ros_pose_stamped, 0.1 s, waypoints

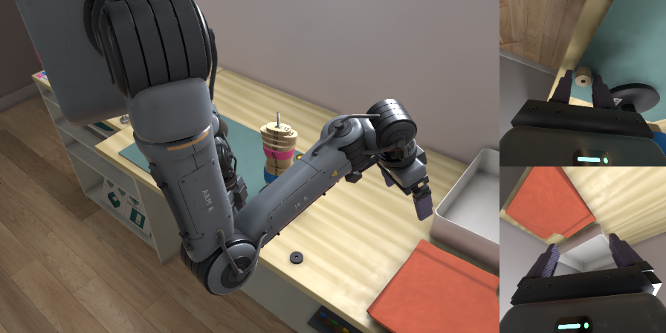R 469 -215 287, 34 0 -94, 0 100 0, 94. L 205 98 32, 16 -17 -97, 73 69 0, 39. Base. Camera -22 -716 948, 24 72 -65, 93 -37 -7
right_pose: {position: {x: 0.4690, y: -0.2149, z: 0.2870}, orientation: {x: 0.001, y: 0.985, z: -0.001, w: 0.174}}
right_gripper: {position: 0.0940}
left_pose: {position: {x: 0.2052, y: 0.0980, z: 0.0317}, orientation: {x: 0.393, y: 0.912, z: -0.048, w: 0.111}}
left_gripper: {position: 0.0387}
base: {forward: 0.0000, left: 0.0000, turn_left: 0.000}

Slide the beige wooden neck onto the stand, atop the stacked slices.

right_pose: {position: {x: 0.4693, y: -0.2148, z: 0.2864}, orientation: {x: 0.001, y: 0.985, z: -0.001, w: 0.174}}
left_pose: {position: {x: 0.2052, y: 0.0980, z: 0.0317}, orientation: {x: 0.392, y: 0.911, z: -0.048, w: 0.115}}
left_gripper: {position: 0.0000}
base: {forward: -0.0001, left: -0.0005, turn_left: -0.001}
